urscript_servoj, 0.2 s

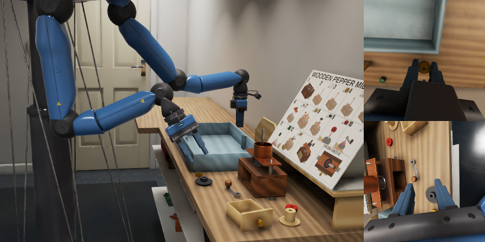R joints -22 -3 118 -16 -83 -101, 508 -105 117, 58 -5 -81, -71 -53 -47, 42. L joints 40 34 63 0 -96 161, 513 574 66, 2 2 -100, -35 94 1, 25. Torso joints 774. Base. Camera 837 -1233 505, -31 92 -23, 94 33 2
servoj([-0.3860, -0.0484, 2.0538, -0.2724, -1.4443, -1.7663]) # right
rq_move(140) # right
servoj([0.6902, 0.6000, 1.1056, -0.0008, -1.6731, 2.8089]) # left
rq_move(186) # left
set_torso([0.774])
set_base([0.000, 0.000, 0.0000])

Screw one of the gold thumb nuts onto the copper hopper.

servoj([0.6167, 0.5824, 1.2463, 0.0012, -1.7646, 2.8111]) # left
rq_move(255) # left
set_base([0.000, 0.000, 0.0001])
